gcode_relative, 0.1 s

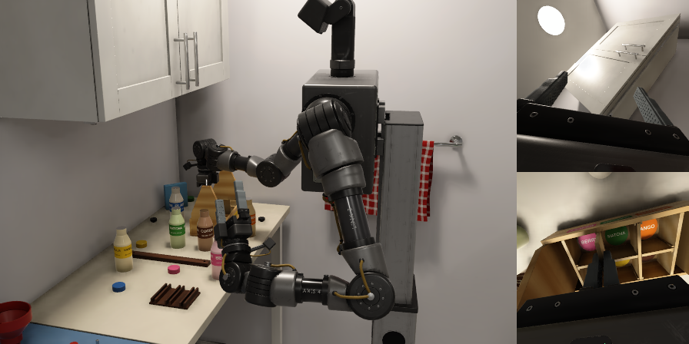R 583 -471 107, -1 0 -100, 0 -100 0, 5. L 303 238 380, 26 -59 77, 56 -55 -62, 110. Base. Camera -49 1524 824, 20 -94 -28, -98 -21 -1

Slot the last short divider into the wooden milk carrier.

T1 G91 G1 X0.2 Y0.0 Z-7.2 A0.0 B0.0 C0.0 S0.0
